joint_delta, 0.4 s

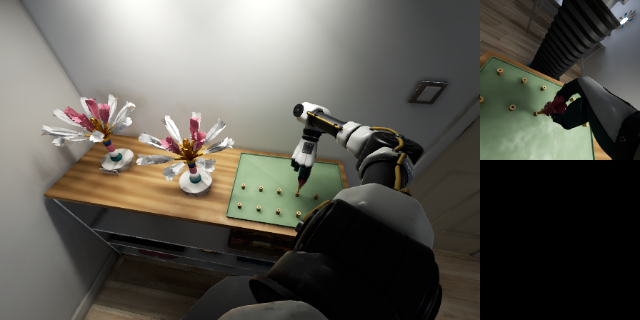R joints -5 73 68 103 -104 -131, 220 -595 952, -1 0 -100, -35 94 0, 19, tips 15 28 124, 24 63 125, 6 60 125, -10 40 59, -21 39 54. Torso joints 448. Base. Head -46 46. Camera 46 -65 1552, 49 -50 -72, -72 -70 0

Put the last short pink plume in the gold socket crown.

R563511536524510682485t501511497i499494498m500496498r500501498l500501498 B500500500
